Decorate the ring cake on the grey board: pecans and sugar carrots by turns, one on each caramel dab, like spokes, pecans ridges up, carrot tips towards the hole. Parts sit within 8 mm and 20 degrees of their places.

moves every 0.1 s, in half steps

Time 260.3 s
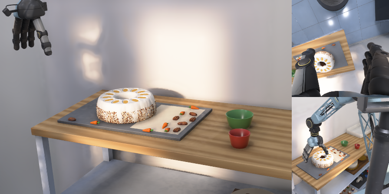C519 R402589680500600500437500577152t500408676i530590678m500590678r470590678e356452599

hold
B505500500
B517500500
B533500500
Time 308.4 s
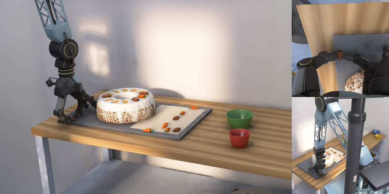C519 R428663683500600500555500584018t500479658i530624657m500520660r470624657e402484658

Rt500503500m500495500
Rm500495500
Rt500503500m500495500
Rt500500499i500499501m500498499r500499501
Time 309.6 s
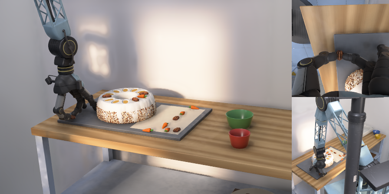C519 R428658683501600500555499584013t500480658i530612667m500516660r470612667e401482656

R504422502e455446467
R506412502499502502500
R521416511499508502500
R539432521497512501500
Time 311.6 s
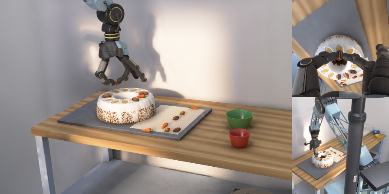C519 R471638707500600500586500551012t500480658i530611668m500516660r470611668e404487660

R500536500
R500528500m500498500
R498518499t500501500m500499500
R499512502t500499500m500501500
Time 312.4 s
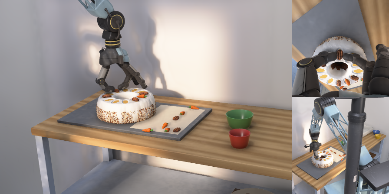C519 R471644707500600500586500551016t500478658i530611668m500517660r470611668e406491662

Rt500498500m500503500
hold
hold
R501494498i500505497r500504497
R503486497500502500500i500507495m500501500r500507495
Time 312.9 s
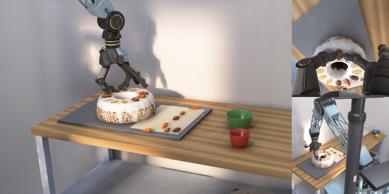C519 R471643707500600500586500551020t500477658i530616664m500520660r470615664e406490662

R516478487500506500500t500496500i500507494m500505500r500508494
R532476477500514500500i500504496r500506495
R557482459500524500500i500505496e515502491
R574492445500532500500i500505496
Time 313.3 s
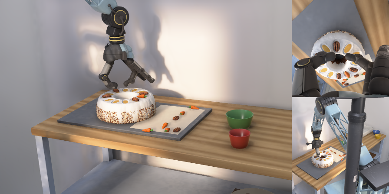C519 R477639703500600500591500542027t500474658i530619662m500524660r470622659e407489659

R587500435500538500500r500503497
R590502432500540500500i500504496
R593502431500540500500i500502498
R590504434500540500500
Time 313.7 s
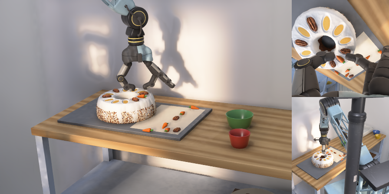C519 R494639691500600500598500519028t500473658i530623658m500525660r470622659e416494656

R592508433500540500500
R590512432500538500500
R588522433499538497500
R581534439499536497500
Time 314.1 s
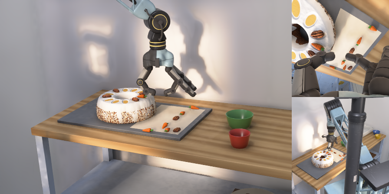C519 R515641675500600500599500486029t500473658i530624657m500525660r470622659e427502652

R567550451500530500500
R551558463500522500500
R528552480501512498500
R509534493
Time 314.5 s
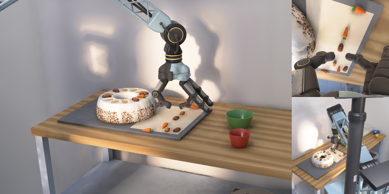C519 R526652667499600500595501470029t500473658i530624657m500525660r470622659e436514650

R500516500
hold
hold
hold
R498514499500496500500
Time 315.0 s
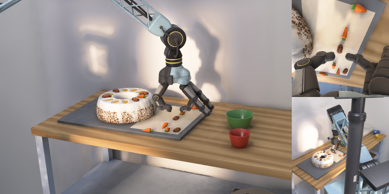C519 R526654667500600500595500469029t500473658i530624657m500525660r470622659e437515650

R497530501500494500500
R497536501
R498530499t500502500m500498500r500502498
R498522499t500505500m500495500
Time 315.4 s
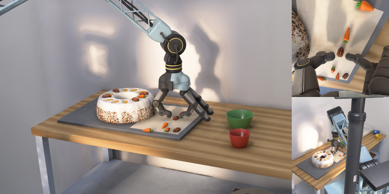C519 R526661667500600500596500472028t500473658i530624657m500524660r470622659e439518650

R500516500t500505500m500495500
R500508500t500504500m500495500r500503497
R498504499t500503500m500495500
Rt500503500m500495500
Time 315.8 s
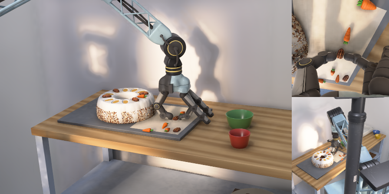C519 R526662667500600500596500472018t500477658i530624657m500519660r470621660e439519650

Rt500503500m500495500
Rt500504500m500495500
Rt500500499i500499501m500498499
Rt500500499i500495504m500498498r500501499
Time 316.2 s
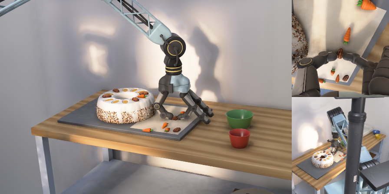C519 R526662667500600500596500472014t500479658i530624657m500516660r470621661e439519650

Ri500493506r500499501
Rt500502500i500492506m500496499r500498502
R498498499t500502500i500492506r500498501
R498488499
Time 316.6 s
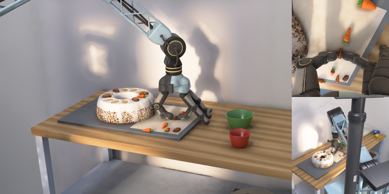C519 R526662667500600500596500472014t500479658i530616664m500516660r470618663e439519650

R493466501i500495503m500497499r500499501e484478506
R486444503t500502499i500497502r500495504
R465428505500502500500
R442426508500504500500i500499501r500499501
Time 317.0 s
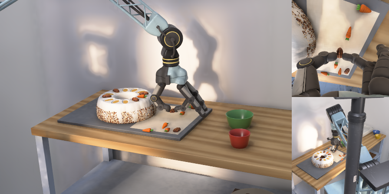C519 R523652667500600500596500471013t500479658i530611667m500515660r470614666e434511651

R421434511500506500500m500497499r500501499
R405448513497508501500
R396462514497508501500r500501499
R393472515499508502500r500499501
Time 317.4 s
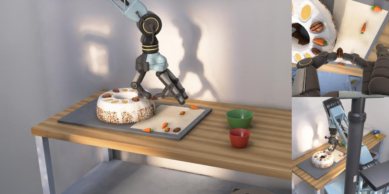C519 R504641670501600500594499466013t500479658i530610668m500515660r470615665e420494653

R389478515499508502500
R389482515499508502500
R395484515499506502500r500502498
R407488512499506502500
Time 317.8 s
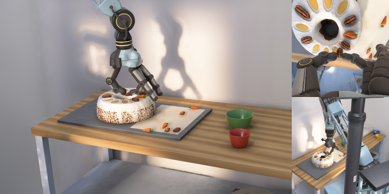C519 R481637673501600500592499461013t500479658i530610668m500515660r470614666e405482654

R433492508
R458494506499504502500r500498501
R481498503r500496503
Rr500495503
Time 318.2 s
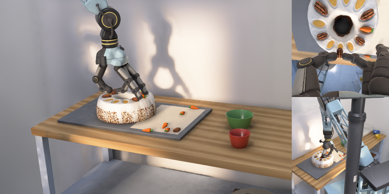C519 R471636674501600500591499459013t500479658i530610668m500515660r470614666e399478654

hold
hold
R503514499499494502500
R504528500500488500500
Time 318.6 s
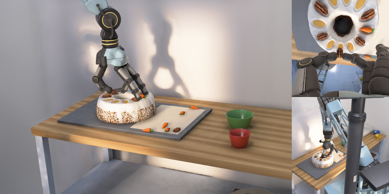C519 R471637674500600500592500460013t500479658i530610668m500515660r470610668e399479655

R506534501
R503528499m500498499
R501518498500500500500t500501500m500499500
R500512500t500499500m500501500
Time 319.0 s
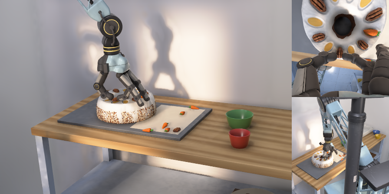C519 R472642674500600500593500464013t500479658i530610668m500515660r470610668e403483656

R500506500
Rt500498500m500502500
Rt500497500i500506496m500505500r500506496
Rt500498500i500510493r500510493
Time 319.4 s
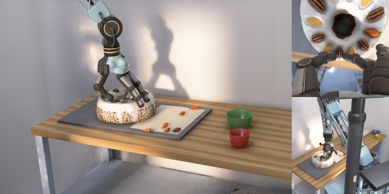C519 R472643674500600500593500464016t500477658i530611667m500517660r470611667e403483656

Rt500499500i500511492r500510492
Rt500501500i500508493r500508494
Ri500505496r500505496
R500494500i500503497r500503497
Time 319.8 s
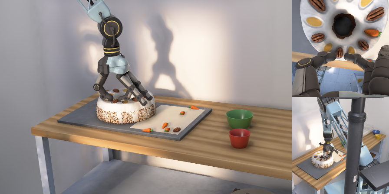C519 R472643674500600500593500464020t500477658i530621661m500520660r470623658e403483656

R504488500t500499500i500505496m500502500r500501499
R519480502
R540478502i500503497r500501499
R570484504500502500500i500501499e524522506
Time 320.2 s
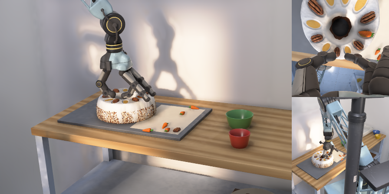C519 R476640675500600500593500464022t500476658i530625657m500522660r470624657e404483655

R596492505500504500500
R608502508500506500500
R613506506
R615510506500504500500
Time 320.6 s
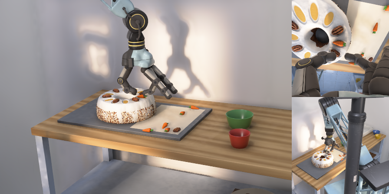C519 R497639676500600499592500461022t500476658i530625657m500522660r470624657e414493657

R615516506501506498500
R611528507
R602538505503504499500
R592550505503504499500
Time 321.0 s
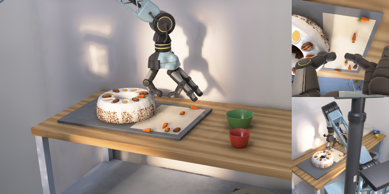C519 R520644677499600499591500458022t500476658i530625657m500522660r470624657e429509656

R577556503
R553546503501502498500
R531530503
R512514503
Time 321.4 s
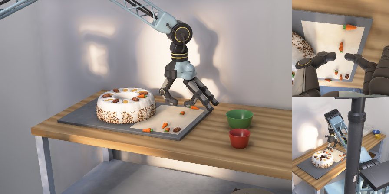C519 R533654678499600499590501456022t500476658i530625657m500522660r470624657e438524655

hold
R500498500
hold
R500502500
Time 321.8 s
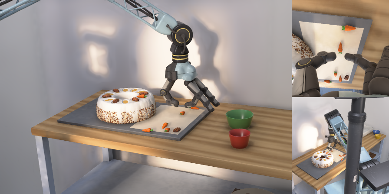C519 R533654678500600500590500456022t500476658i530625657m500522660r470624657e438524655

R500516500500502500500
R497528501
R497534501
R499530502t500502500m500498500
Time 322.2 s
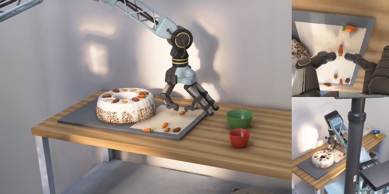C519 R533659678500600500590500455022t500476658i530625657m500522660r470624657e439527655

R500524500t500505500m500495500
R500516500m500495500
Rt500504500m500495500
Rt500503500m500495500
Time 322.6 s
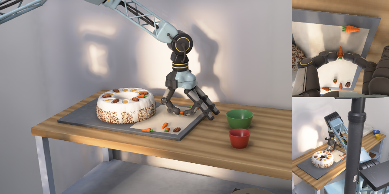C519 R533662678500600500590500456014t500481658i530625657m500518660r470624657e440529656

Rt500503500m500495500
Rt500503500m500495500
Rt500500499i500498501m500498499r500499501
Ri500495504m500498498r500496504
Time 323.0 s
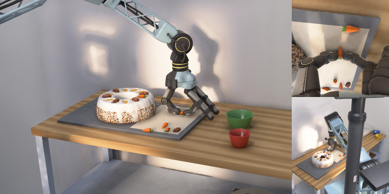C519 R533662678500600500590500456010t500482658i530624657m500515660r470624657e440529656

Rt500502499i500493506m500496498r500495505
Ri500494505r500493506
Rt500502500i500493505r500493505
R500496500i500493505r500496503
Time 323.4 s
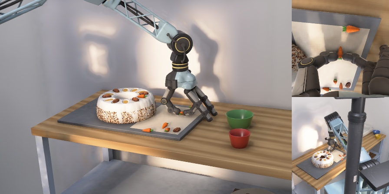C519 R533662678500600500590500456010t500482658i530617663m500515660r470617663e440529656

R498486499500502500500i500494504r500495503
R494464499m500497499r500495503
R485442500500504500500e475454507
R462430501500508500500e458432512
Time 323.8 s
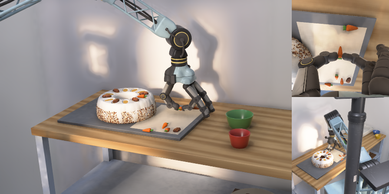C519 R531656678500600500589500454010t500482658i530611667m500515660r470611667e437524656

R437430503500514500500
R415438505500520500500
R402448505500522500500
R393460506497524501500
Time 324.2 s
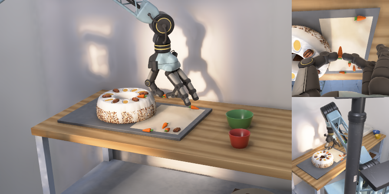C519 R515643679501600501582500443010t500482658i530611667m500515660r470611667e424506659

R389466504497526501500
R387476505499526502500
R387482505499526502500
R387488505499526502500
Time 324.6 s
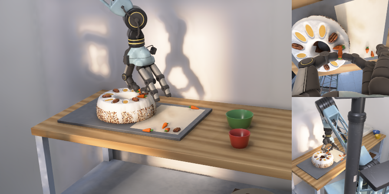C519 R492637680501600501570500428010t500482658i530611667m500515660r470611667e407491662

R387492505499526502500e420460518
R392494503499524502500e426466516
R404494504497522501500e434470511
R431496503497516501500e454478506
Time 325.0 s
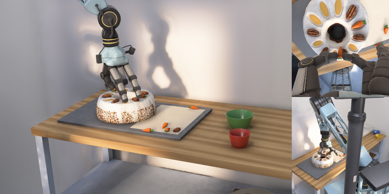C519 R469636681501600500556500417010t500482658i530611667m500515660r470611667e391483664

R458498501499510502500e472488503
R480500500
hold
R499498502499500502500
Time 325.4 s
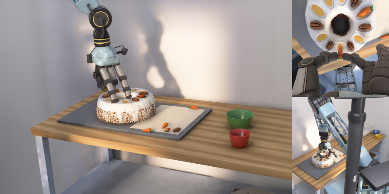C519 R463636681500600500552500414010t500482658i530611667m500515660r470611667e388481664

hold
R500500500
R501504498
R500514500
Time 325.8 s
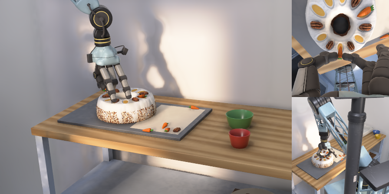C519 R463636681500600500552500414010t500482658i530611667m500515660r470611667e388481664

R499526502
R499532502500502500500
R500528500m500498499
R502518501t500501500m500499500
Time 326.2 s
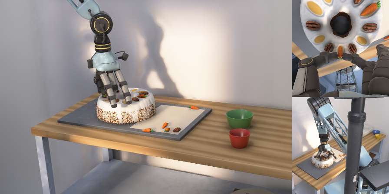C519 R463641681500600500551500414010t500482658i530611667m500515660r470611667e390485666

R500510500t500499500m500501500
R500506500
Rt500498500m500501500
Rm500501500
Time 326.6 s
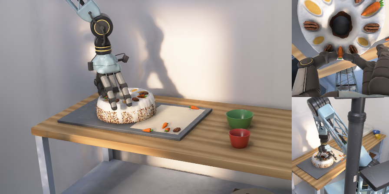C519 R463643681500600500551500414012t500481658i530611667m500516660r470611667e391485667

Rt500498500i500501499m500503500r500501499
Ri500507495r500507495
Ri500510493r500509493
R500498500i500509493r500511492
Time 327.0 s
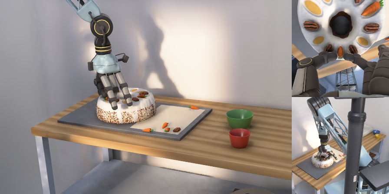C519 R463643681500600500551500414016t500479658i530616663m500519660r470616664e391485667

R500494500i500507494r500508494
R502488496t500499500i500505496m500501500r500504497
R514480489500506500500t500495500m500505500r500502498
R527478479500514500500t500492500m500508500r500502499
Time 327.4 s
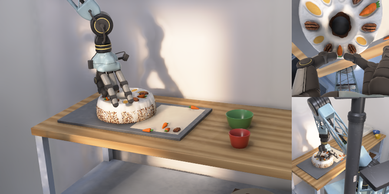C519 R464641681500600500550500413019t500478658i530624657m500520660r470623658e390484666

R548484464500524500500t500490500m500510500
R565496452500532500500t500488501m500511500
R575504443500536500500t500490501m500509499
R579508438500540500500
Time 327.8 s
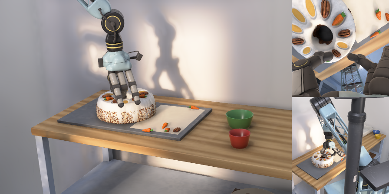C519 R477639671500600500530500405043t500466659i530624657m500532660r470625657e397487664

R579508438500540500500m500503500
R579512438500540500500t500499499
R578516440501540498500e554542497
R578524440501538498500
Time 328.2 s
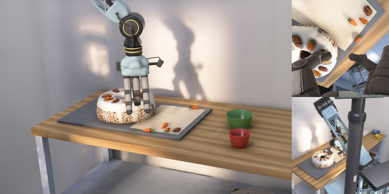C519 R493642659499600500501500400048t500463658i530624657m500535660r470625657e409494663

R578534440499538497500
R577542438498540499500
R573546442500538500500
R565542450501532498500
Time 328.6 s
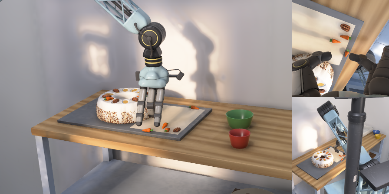C519 R509650646499600500473499404048t500463658i530624657m500535660r470625657e422507661

R546532463501524498500
R529520478501514498500
R513508490501506498500
hold
